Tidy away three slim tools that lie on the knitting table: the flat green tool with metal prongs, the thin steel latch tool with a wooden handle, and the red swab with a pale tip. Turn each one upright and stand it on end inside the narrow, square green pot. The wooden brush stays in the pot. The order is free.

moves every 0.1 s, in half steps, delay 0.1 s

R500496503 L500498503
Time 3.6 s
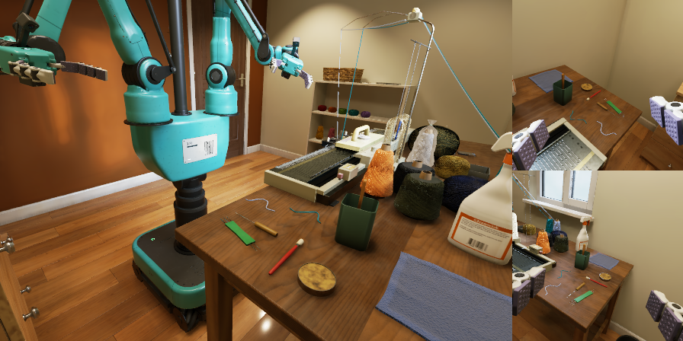C521 R409506388596517477476503403116e383422457 L529502471494533406407465494116e461416551

R500500503 L500502503
R500512503e500516500 L500512503e502516499
R500530503e500534500 L500530503e500534500
R500548503e499550498 L500548503e502550499
R500562503e495560491 L500562503e513556497
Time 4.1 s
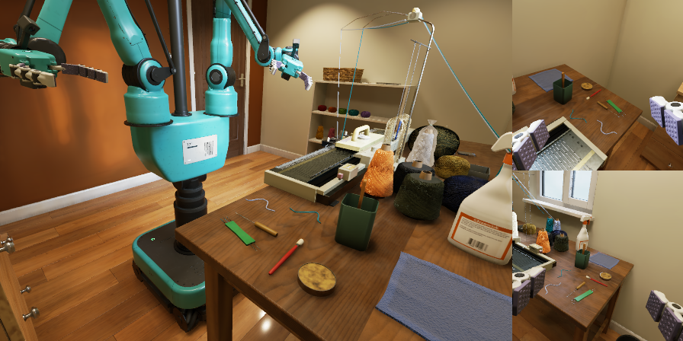C521 R409508388596518477476503403116e382424456 L529504471494533406407465494116e461418551

R500564503e494562489 L500564503e515556496
R500560503e495560494 L500560503e510556497
R500554503e499556498 L500554503e502556499
R500552503e500556500 L500554503e502556499
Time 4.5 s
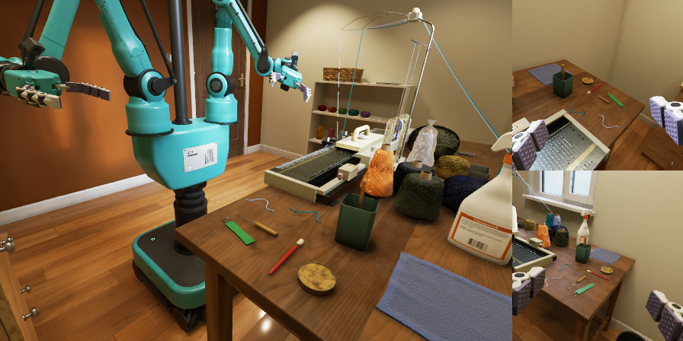C521 R409518388596517477476503403116e382434455 L529515471494532406407465494116e463427550

R500552503e500556500 L500554503e500556500
R500550503e501556502 L500552503e498556501
R500552503e501556502 L500552503e498556501
R500548503e504554505 L500548503e494556502
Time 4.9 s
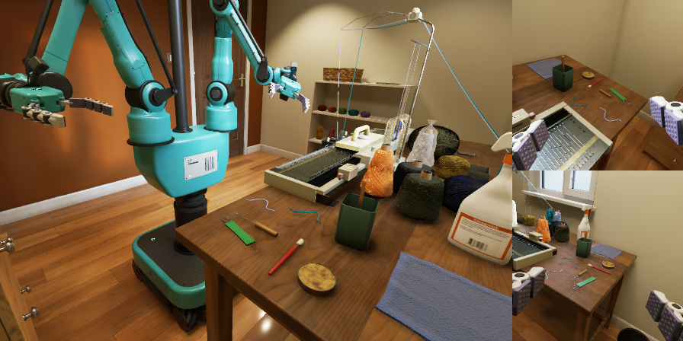C521 R409527388596517477476503403116e382443455 L529524471494533406407465494116e463436550

R500536503e507548512 L500536503e484552505
L500520503
R500506503
hold
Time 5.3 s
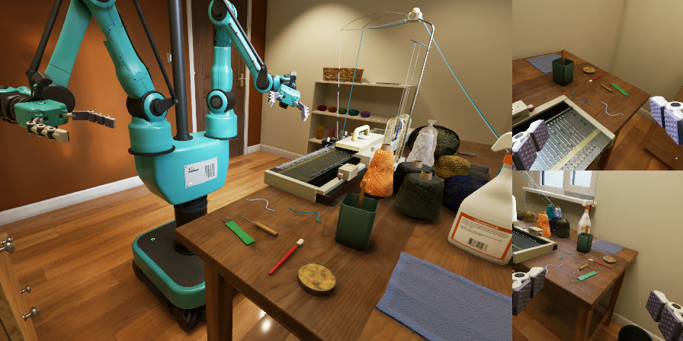C521 R409534388596517477476503403116e383450457 L529530471494533406407465494116e461444551

hold
R520502499485500507500
R543506499470500514497
R570512498451500526500
